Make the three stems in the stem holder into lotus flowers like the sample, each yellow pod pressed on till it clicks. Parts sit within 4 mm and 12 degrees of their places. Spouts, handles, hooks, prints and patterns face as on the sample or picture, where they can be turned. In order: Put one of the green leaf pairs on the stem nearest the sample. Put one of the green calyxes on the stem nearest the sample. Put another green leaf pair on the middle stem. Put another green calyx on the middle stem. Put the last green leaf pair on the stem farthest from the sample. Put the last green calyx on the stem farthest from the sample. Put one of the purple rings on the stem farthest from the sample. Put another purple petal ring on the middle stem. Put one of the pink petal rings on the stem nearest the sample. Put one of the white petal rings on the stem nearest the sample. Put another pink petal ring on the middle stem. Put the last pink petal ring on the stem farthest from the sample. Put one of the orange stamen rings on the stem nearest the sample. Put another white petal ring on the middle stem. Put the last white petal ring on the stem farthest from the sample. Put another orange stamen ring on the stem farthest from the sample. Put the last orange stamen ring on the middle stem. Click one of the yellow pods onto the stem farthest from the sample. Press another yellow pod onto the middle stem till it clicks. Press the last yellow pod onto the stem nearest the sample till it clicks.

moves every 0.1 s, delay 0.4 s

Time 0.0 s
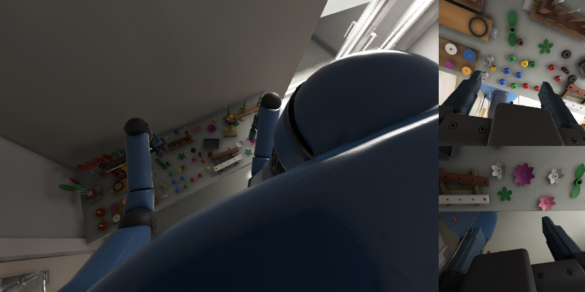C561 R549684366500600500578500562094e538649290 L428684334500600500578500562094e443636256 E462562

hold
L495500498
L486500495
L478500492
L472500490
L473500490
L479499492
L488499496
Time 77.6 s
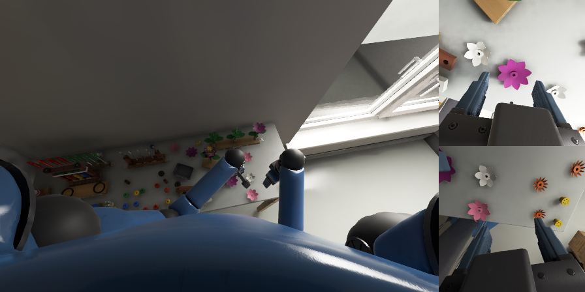C561 R560688307500600500585500552071e555649230 L515705315499600500591501542071e459649259 E503562

hold
L500511500
L501522500
L501519500
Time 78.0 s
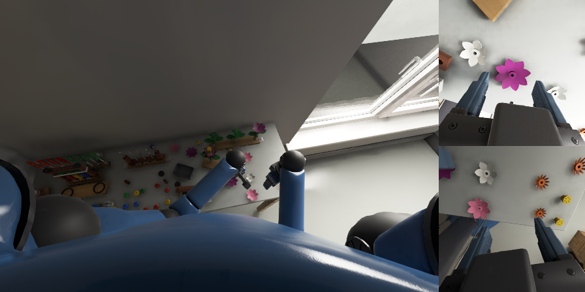C562 R560688306500600500585500553071e555649229 L516706315500600500591500542071e459649258 E503562

L500511500
L500505500
hold
L500499500
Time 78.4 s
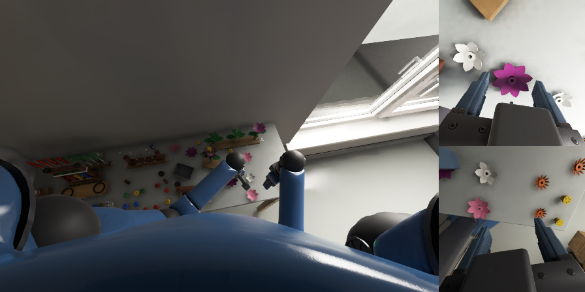C561 R560688306500600500585500553071e555649229 L516713315500600500591500542071e460649259 E503562

hold
L500500500500500500488
L500500500
hold
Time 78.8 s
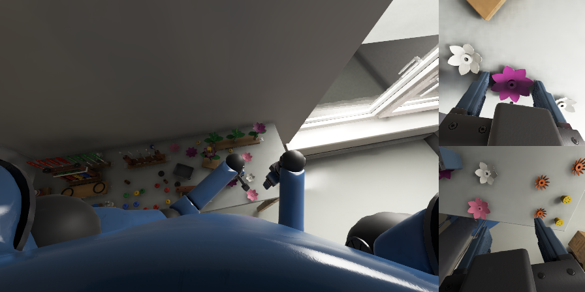C561 R560688306500600500585500553071e555649229 L516715315500600500591500542071e460649259 E503562

hold
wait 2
L500500500
L500491501
L500480503500499500500
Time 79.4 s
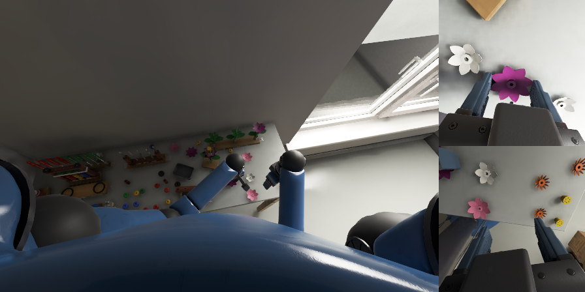C561 R560688306500600500585500553071e555649229 L516714315500600500591500542061e460649259 E503562

R500499499 L501469511500498500500
L503462520500498500500
L504462528500497500500
L504465533500497500500
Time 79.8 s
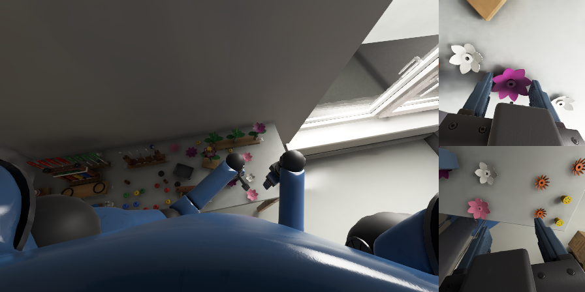C562 R560688306500600500585500553071e555649229 L516711315500600500591500542059e460649259 E503562

L504467536500497500500
L504469538500497500500
R500500500 L505471540500497500500
L505473541500497500500
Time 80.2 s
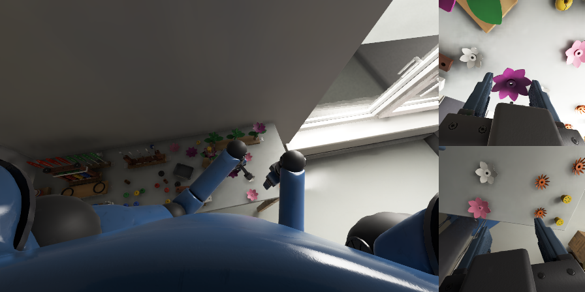C561 R560688306500600500585500553071e555649229 L517697324500600500589500546059e464647265 E503562

L505476542500497501500
L505478544500497501500
L505482543500497500500
L505487539501497499500
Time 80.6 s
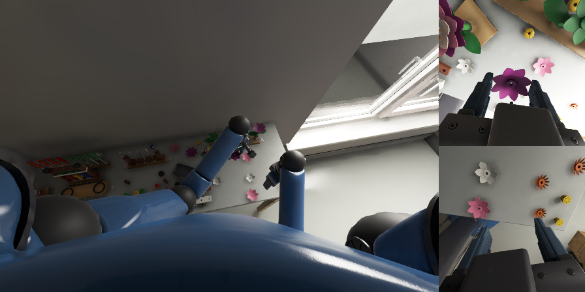C561 R560688306500600500585500553071e555649229 L519683341500600500587499550059e471642278 E503562

L503493530501498500500
L502496520500499500500
L501498510
hold
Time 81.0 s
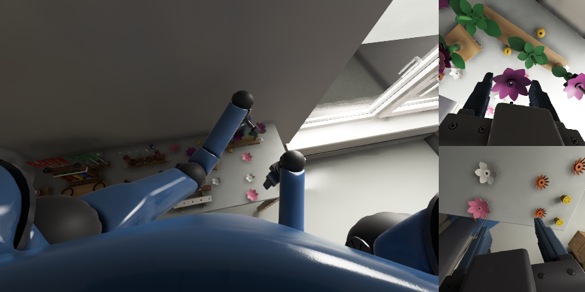C561 R560688306500600500585500553071e555649229 L520674360500600499584501554059e478631294 E503562

hold
hold
hold
L501504500501498500500
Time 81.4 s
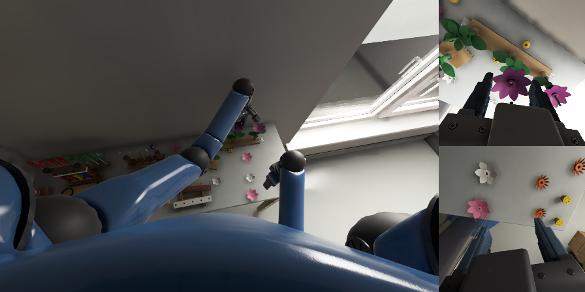C562 R560688306500600500585500553071e555649229 L521672370500600499583500555059e481624302 E503562

L501507500
L500508500500499500500
L499509501
L499517501
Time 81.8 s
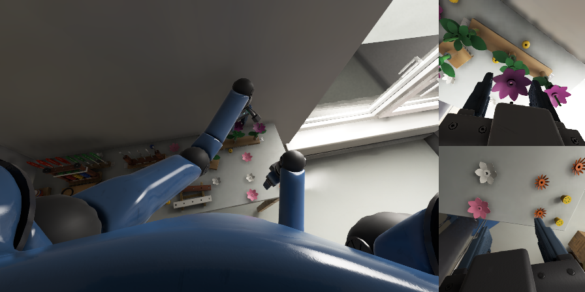C561 R560688306500600500585500553071e555649229 L522672370500600500583500556059e481624302 E503562

L500523500
L500519499
L500512499
hold
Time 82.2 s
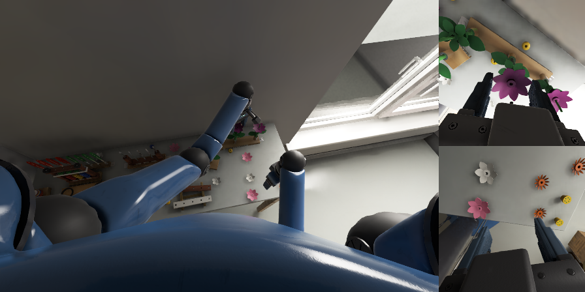C561 R560688306500600500585500553071e555649229 L522675370500600500582500557059e481625302 E503562

L500501500
hold
hold
L500500500500500500512
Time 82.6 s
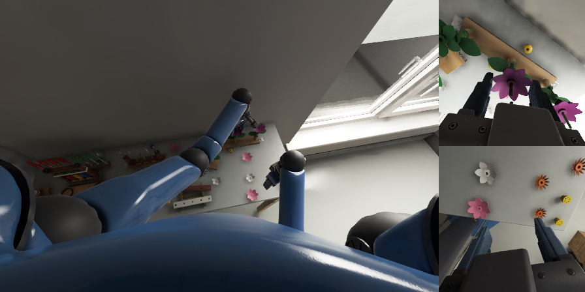C562 R560688306500600500585500553071e555649229 L522684370500600500582500557060e480625301 E503562

hold
hold
hold
L499498499
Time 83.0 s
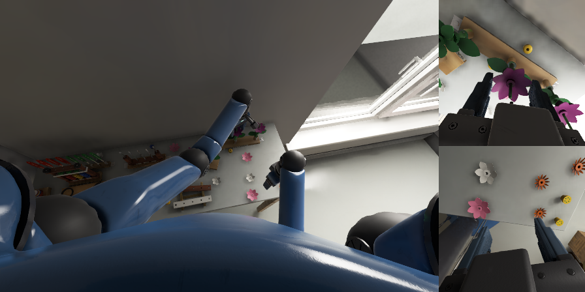C561 R560688306500600500585500553071e555649229 L522684370500600500582500557060e480625301 E503562

L497488498
L494477496500501500500
L484469491500504500500
L473466486501507500500
